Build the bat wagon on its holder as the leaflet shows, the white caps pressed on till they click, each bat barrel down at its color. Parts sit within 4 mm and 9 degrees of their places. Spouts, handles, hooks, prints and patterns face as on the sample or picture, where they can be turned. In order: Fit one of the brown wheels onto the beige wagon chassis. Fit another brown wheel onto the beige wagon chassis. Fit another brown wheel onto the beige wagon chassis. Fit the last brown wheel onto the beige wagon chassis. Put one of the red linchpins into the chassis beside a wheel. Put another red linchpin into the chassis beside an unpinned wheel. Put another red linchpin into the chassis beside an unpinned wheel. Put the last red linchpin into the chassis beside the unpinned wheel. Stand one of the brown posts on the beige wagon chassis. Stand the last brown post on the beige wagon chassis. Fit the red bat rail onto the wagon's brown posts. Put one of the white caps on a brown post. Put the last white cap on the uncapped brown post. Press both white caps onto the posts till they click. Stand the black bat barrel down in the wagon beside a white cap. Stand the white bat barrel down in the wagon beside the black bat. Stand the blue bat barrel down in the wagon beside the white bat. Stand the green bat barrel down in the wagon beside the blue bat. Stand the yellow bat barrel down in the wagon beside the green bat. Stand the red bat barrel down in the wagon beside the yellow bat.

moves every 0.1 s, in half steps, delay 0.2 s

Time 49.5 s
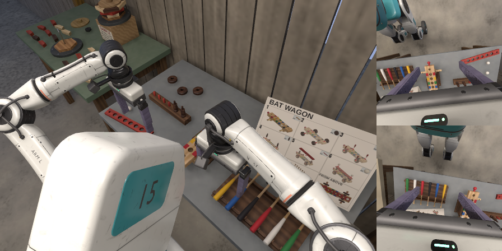C551 R511670334500600500429500570128e553614272 L443662388500600500428500570128e379610353

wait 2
L497502503
L491504505501498498500
L486506507500494496500
L481510509500494494500
L478514512500494494500e474522494
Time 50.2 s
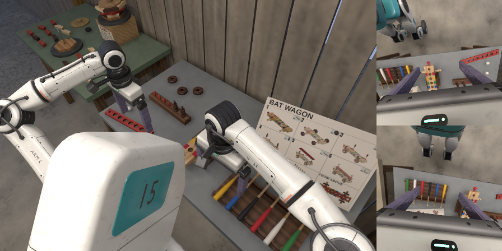C551 R511670334500600500429500570128e553614272 L442662389501600500428501569128e378611353

L474518515499492493500e473526493
L474522515499490491500e468536498
L476528516500492489500e467544501
L480532516498494488500
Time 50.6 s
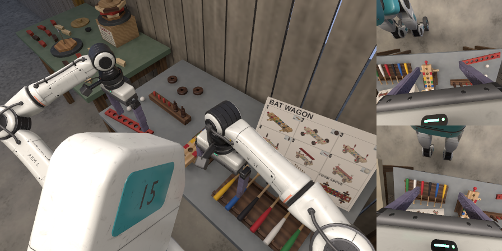C551 R511670334500600500429500570128e553614272 L437666392507600500424505565128e373616352

L486538514498494488500
L493544512498496488500e475560507
L502546510498500490500e483564515
L516548509498502490500e493566523
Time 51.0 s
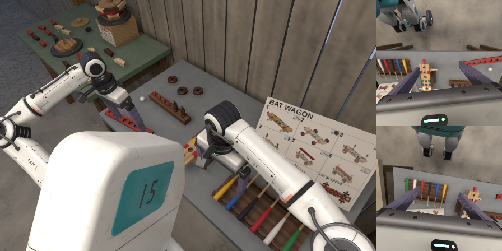C551 R511670334500600500429500570128e553614272 L433673395516599500422513561128e365628353

L527548507498504490500e500564526
L540546504498508488500e507564529
L551542502502512490500e516564535
L561536499503514493500e526556541
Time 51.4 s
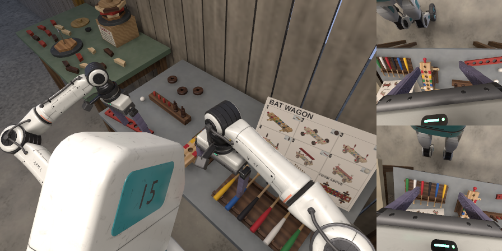C551 R511670334500600500429500570128e553614272 L438684397524597497425521562128e363642357

L569530496505516493500e535544541
L574522494509520495500e541538541
Re500500500 L577514491512520498500e547528543
L578506489513520499500e551516543
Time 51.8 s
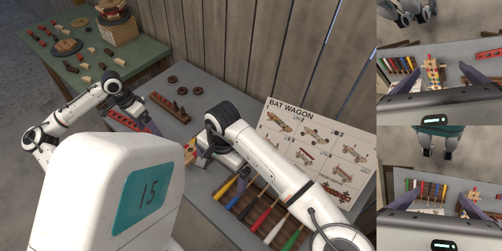C551 R511670334500600500429500570128e553614272 L452691396530595497434523571128e369654365

Re501500498 L585498488518524499500e558504542
Re500500500 L579494487519524501500e556494537
Re500500500 L567490489519520501500e550488530
L561486489519518501500e548482525
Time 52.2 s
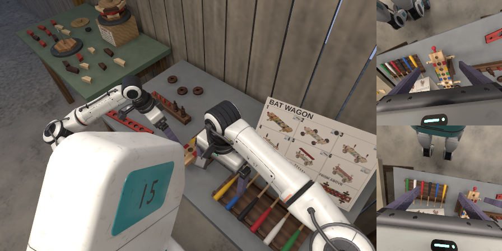C551 R511670334500600500429500570128e553614272 L469692394530595502447515583128e380658375

Re500496500 L556484491521518502500e545476521
L549484492521516502500e539474516
L542482494520514504500e536470513
L535482493520512504500e533468509
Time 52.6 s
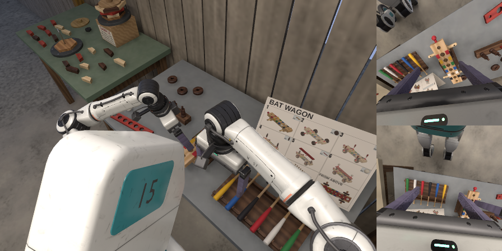C551 R511670334500600500429500570128e553614272 L482689391529595512459500591128e392654381

L530484495518510503500e527474507
L523486497514508502500e520478504
L516488498510506502500e516482502
L512492498508506501500e513488501
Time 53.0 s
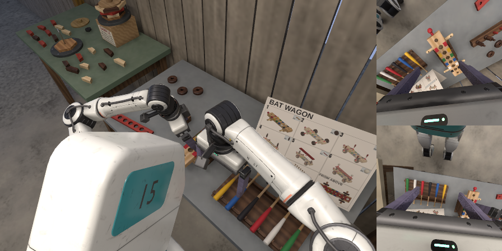C551 R511669334500600500429500570128e553614272 L489686390527593524467486593128e399648383

L509494499506504500500e506492500
hold
hold
hold
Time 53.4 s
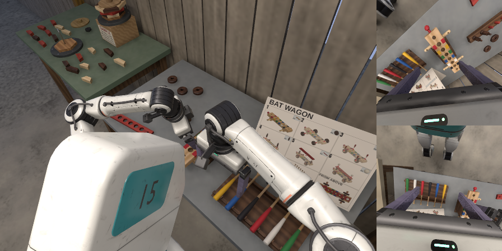C551 R511670334500600500429500570128e552614272 L491684390527592528470480593128e402645383

hold
R498500499499500502500
R492502499500502504500
R485504500502504512500e508500492
R478504502502506516500e510498487
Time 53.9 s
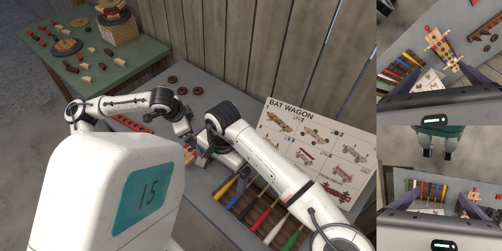C551 R511670334499600500429499570128e553614272 L491684390528592528470481594128e402644383

R470502500503508523500e513496484
R461500499503510529500e517496481
R456494501503512534500e518498477
R450488505503516538500e522498474
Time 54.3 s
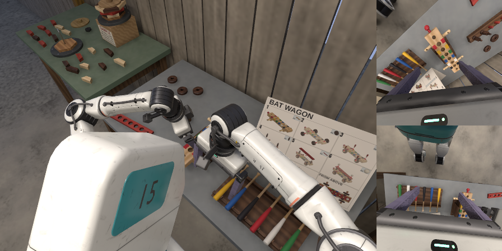C551 R505670334485599503433488574128e555614270 L491684390528592528470481594128e402645383

R449482509504522543500e523498471
R449470513503528549500e525498465
R451458519504534554500e527500461
R460446529502540557500e529500458
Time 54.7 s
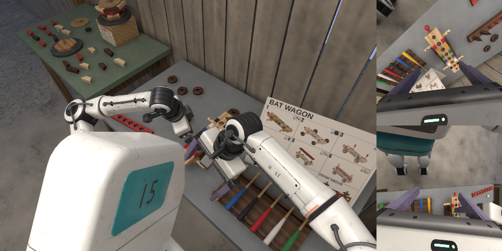C551 R494667336457590510451468581128e559613264 L491684390528592528470481594128e402644383

R475436539501544561500e527500455
R494428552500552563500e528502453
R518422562497560564500e528506449
R548422568496564566500e527508446
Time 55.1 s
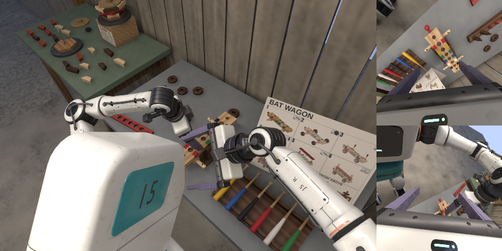C551 R487655343429564530497455589128e564613255 L491684390528592528470481594128e402644383

R583428572494570567500e526508444
R618442571489576567500e527510442
R648464562484580565500e525514441
R673494547480582563500e520514441
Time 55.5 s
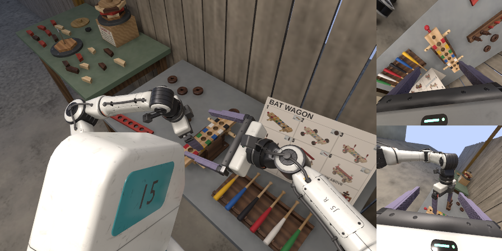C551 R500639358430529565560473576128e570614244 L491684390528592528470481594128e402645383

R691524526476584562500
R697552500473584558500
R684564475475580550500e512518444
R654556458476572536500e509516452
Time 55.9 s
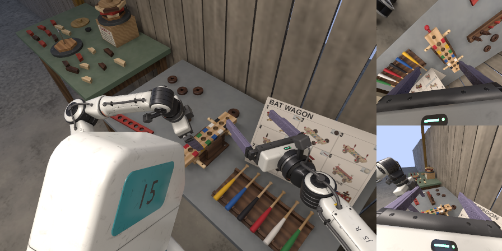C551 R539640365471518594595521525128e575617231 L491684390528592528470481594128e402644383

R623540450477560519500e505510463
R598528441479550509500e501504468
R582530433478546506500e500504470
R573542424473542508500e501508472
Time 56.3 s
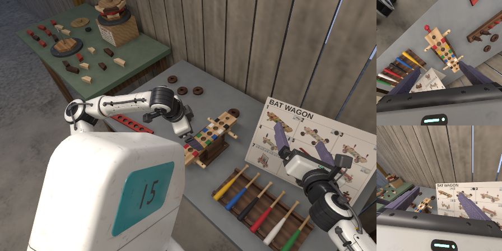C551 R571651356514532594586543473128e577620220 L491684390528592528470481594128e402644383

R566570409466540514500e501510472
R561602391460540522500e502514470
R546622379457538530500e502516470
R527622379456532532500e501516472
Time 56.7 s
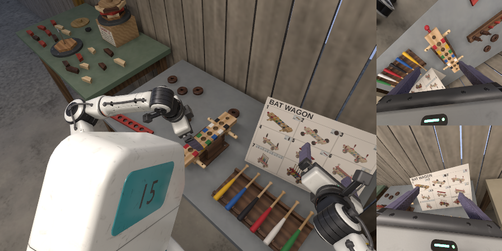C551 R587664337537553576568540438128e577622213 L491684390528592528470481594128e402645383

R508608386460528529500e501514477
R498590397465524527500e501512481
R489570413470518524500e500510485
R486554429476514520500e500508489
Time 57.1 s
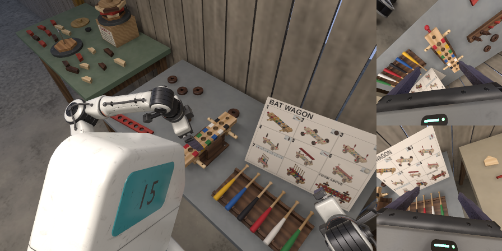C551 R591689311537581546542530415128e577626206 L491684390528592528470481594128e402645383

R487538447481510514500
R491524466487506510500
R494512484
hold
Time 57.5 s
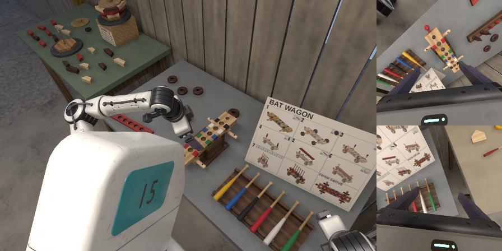C551 R588699297528591530530521407128e577629203 L491684390528592528470481594128e402644383

R500500500
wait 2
B499500503
B494500513
B486500527
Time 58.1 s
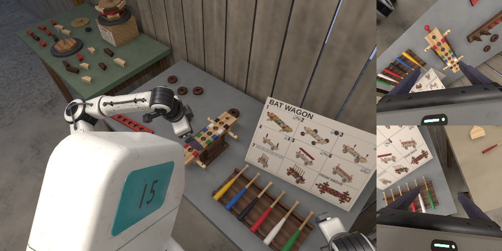C551 R588700296527592528530520407128e577629202 L491684390528592528470481593128e402644383

R497498501 L496498500 B478499542
L494498500 B472499554
R497498501 B468498564
B465498569
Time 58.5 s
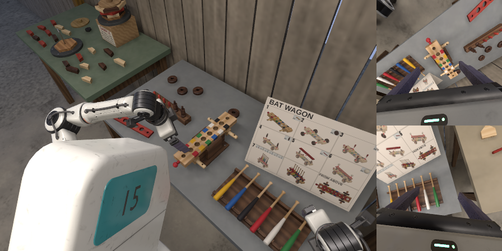C551 R579700303524592531539520410128e578629208 L474684388525592530461481590128e389644375

B464497571
R500500500 B465498569
B467498565
B472498556
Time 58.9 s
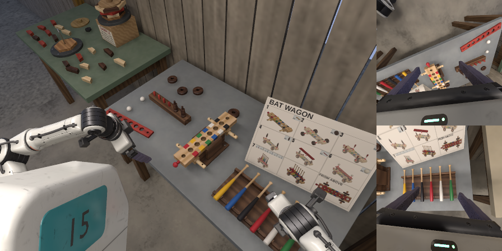C551 R557700316518592535557520420128e576629222 L436684376518592535443481580128e357644347

B478499544
R503502499 B485500531
B492500516
R503500499 B500500508
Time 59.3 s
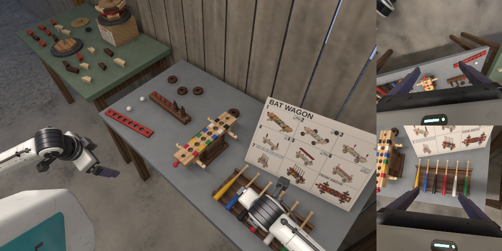C551 R539700322512592537569520430128e572629234 L411684362512592537431481570128e335645318

L506500502 B508500512
B516500525
R498502504 L497502503 B523501539
B529501551
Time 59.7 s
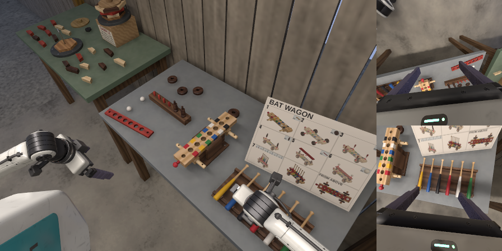C551 R536700327510592538571520433128e572629238 L406684362511592538429480567128e332644313

B533502561
R499500502 L500502500 B537502568
R497500501 B540503572
B542503574
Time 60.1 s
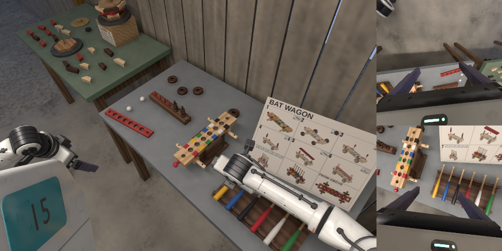C551 R522700354504592539581520445128e572629269 L387684368504592539419480555128e323644308

B541503574
B540503571
B537502566
B533502559
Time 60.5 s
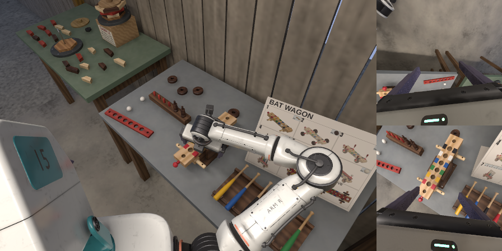C551 R494700388495592539592520465128e562629316 L360684371495592539408481535128e311645298

B527502549
B521501538
B514500525
R503500499 L502498501 B507500512
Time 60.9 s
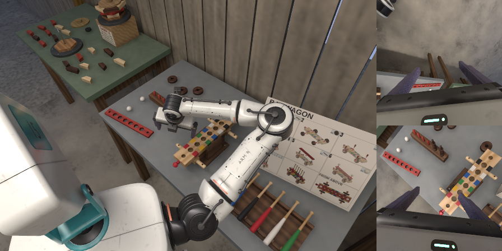C551 R469700408489592537596519481128e547629351 L340684369489592538404481519128e304645288

R505500498500500500500 L504498502 B504500498
B508500484
B516499471
L500502504 B525499459
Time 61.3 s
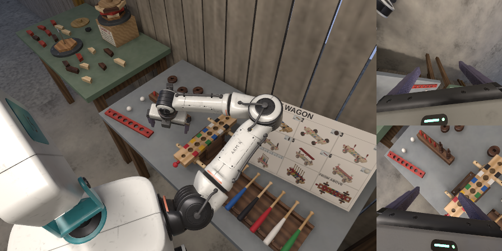C551 R465700411488592537597519483128e543629360 L337684370488592537403481517128e302644286

R501502503 B533499448
R502500501 L501500503 B538498438
B541497431
L504500502 B543497427
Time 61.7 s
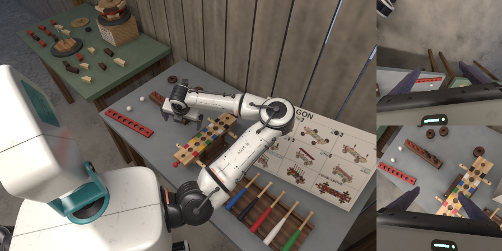C551 R481700418493592538593519470128e549629356 L348684394493592539407481530128e301644312

B545497426
B544497428
B541497431
R503500499 B537498437
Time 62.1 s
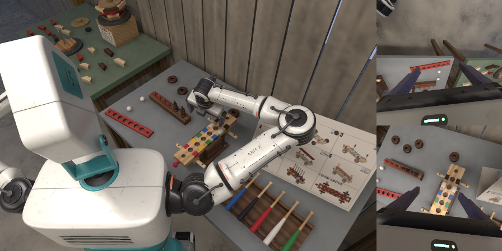C551 R507700424502592539585520450128e560629349 L372684430502592539415481550128e308644360

B532498446
B526499457
R498500499 B519499469
L497498497 B510500482
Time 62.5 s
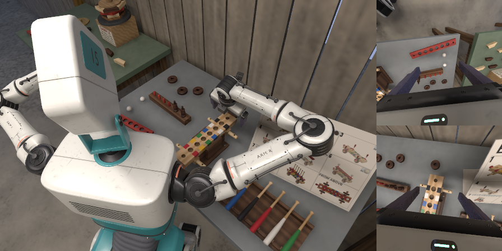C551 R529700424509592538574520436128e568629340 L397684455509592538426481564128e323644400

R497498501
L494498498
hold
hold
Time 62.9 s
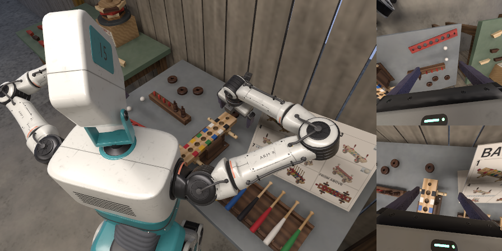C551 R534700424510592537571520432128e570629337 L404684460511592537429481568128e329644412

hold
R498500499
hold
hold
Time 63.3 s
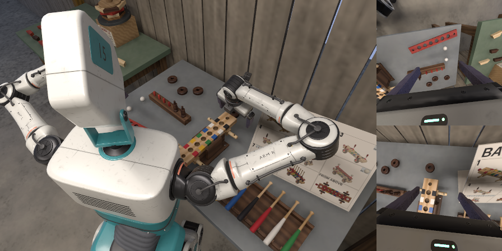C551 R534700424510592537571519432128e570629337 L403684460511592538429481568128e329644411

R495504511503498499460
R490510524506496496460e498506521
R483518547509492493460e496514540
R475528565515488491465e488508554
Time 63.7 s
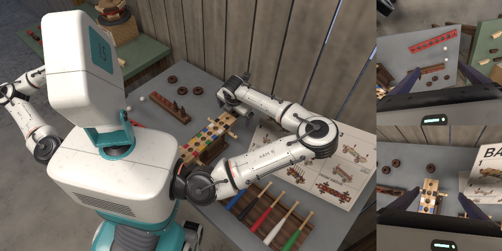C551 R533701425511592539572520433127e569629338 L403684460511592538429481568128e329644411

R468534582520484489500e476500568
R463536593521482485500
R461538599523482486500
R458540600523480486500
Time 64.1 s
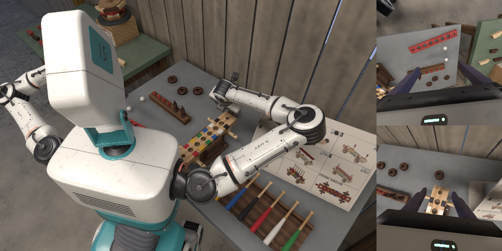C551 R527707441513586550580521443082e566630350 L403684460511592538429481567128e329644411

R459538598523480486500
R459536598525480487500
R459536598525480487500
R459538598523480486500
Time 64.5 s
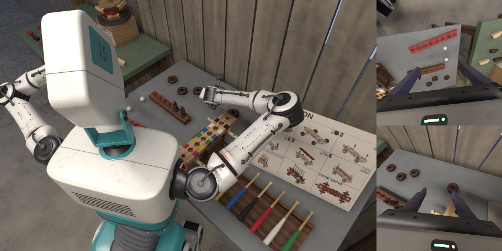C551 R518716462514575565589519458082e559635367 L403684460511592538429481567128e329644411

R459536598524482484500e451550560
R459536598526482485500e449556555
R459536598525480487500
R459536598523480486500
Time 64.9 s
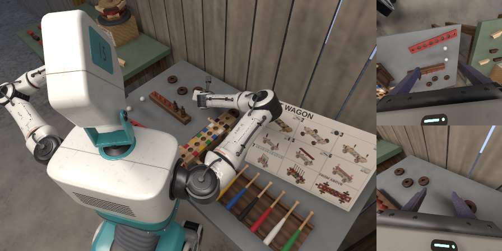C551 R509724484511561578595515474082e549645382 L403684460511592538429481567128e329644411

R459534598524482484500
R458534595523482486500
R463532584522482488500
R468526571520484489500
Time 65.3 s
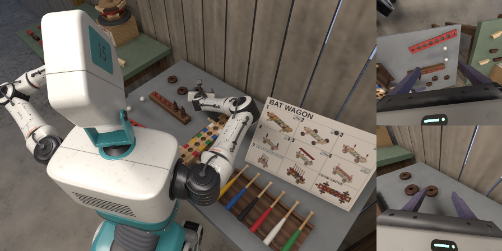C551 R500732505505546589599507490082e536660392 L403684460511592538429481567128e329644411

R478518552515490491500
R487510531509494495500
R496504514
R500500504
